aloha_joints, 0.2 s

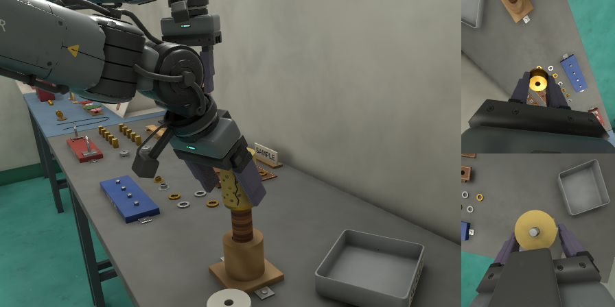R joints -27 5 -28 99 13 -44 -11, 290 -62 162, 42 19 -89, 42 -91 0, 80. L joints -7 16 -38 113 45 -101 47, 321 143 281, 0 0 -100, -78 63 0, 34. Torso joints 756. Base. Camera 67 -605 417, 36 87 -33, 91 -41 -7
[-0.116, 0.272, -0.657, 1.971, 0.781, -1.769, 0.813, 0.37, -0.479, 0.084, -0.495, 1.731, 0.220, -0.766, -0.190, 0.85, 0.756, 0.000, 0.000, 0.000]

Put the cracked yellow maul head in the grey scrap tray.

[-0.077, 0.298, -0.713, 1.959, 0.907, -1.789, 1.144, 0.26, -0.397, 0.063, -0.537, 1.730, 0.318, -1.003, -0.258, 0.85, 0.756, 0.000, 0.000, 0.000]
